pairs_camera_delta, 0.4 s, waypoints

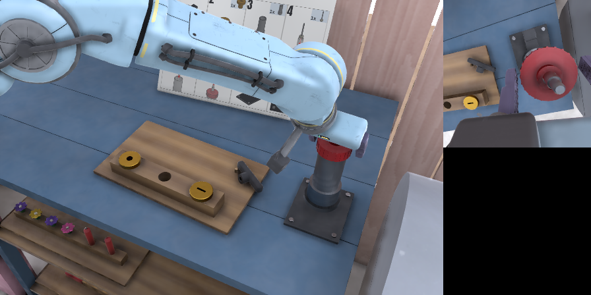R 162 -20 713, 26 34 90, 86 34 -38, 70. Camera 1483, -1 -72 -69

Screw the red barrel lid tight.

position x=+0 y=+12 z=-11 rotation rx=-0.1 ry=-18.1 rz=-16.8
